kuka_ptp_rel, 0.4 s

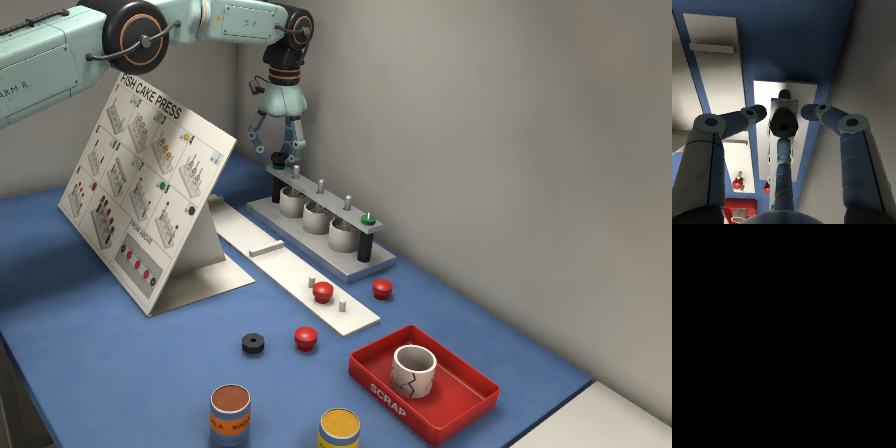R joints -12 62 32 -1 81 38, 672 140 123, -1 0 -100, 90 -44 -1, 46, tips 0 -31 146, 27 15 146, -27 15 146. Torso joints 295. Base. Camera -19 -799 595, 60 65 -47, 76 -64 9

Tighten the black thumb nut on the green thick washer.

PTP_REL {A1 -0.01, A2 -0.28, A3 0.59, A4 0.00, A5 -0.43, A6 -47.08}
GRIP(46.1)
